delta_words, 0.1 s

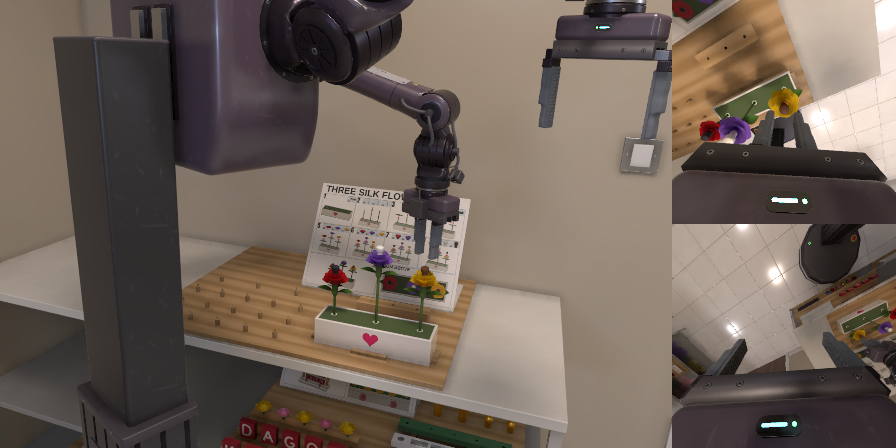R 313 64 660, 0 100 0, -70 0 71, 110. L 196 370 1048, 0 100 0, 64 0 -77, 27. Base. Camera 622, 1 29 96, 100 -3 0

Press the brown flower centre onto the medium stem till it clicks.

R right 0 tipaway 0 L up 30 tipaway 0 B500500500
